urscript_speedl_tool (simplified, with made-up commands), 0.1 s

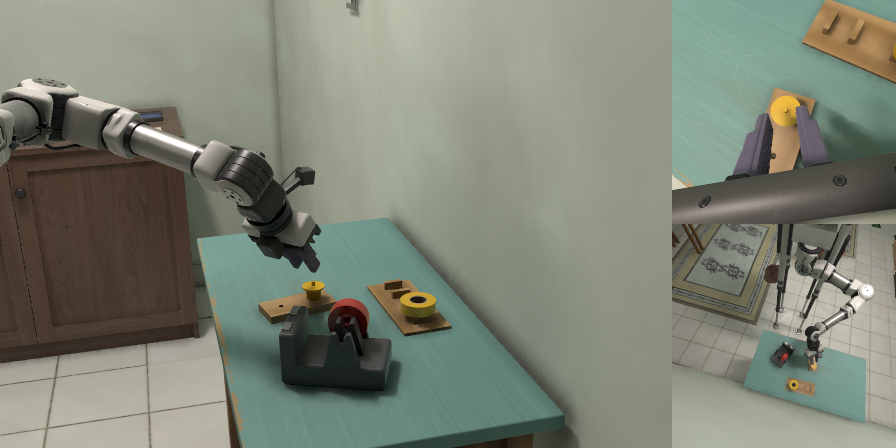R -66 519 1228, 33 81 49, 83 0 -56, 24. Camera 608, -1 35 94, 100 3 0

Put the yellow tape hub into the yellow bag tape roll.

speedl(in_tool([-0.002, -0.003, 0.101, 0.00, 0.00, 0.00]), a=5)
rq_move(199)
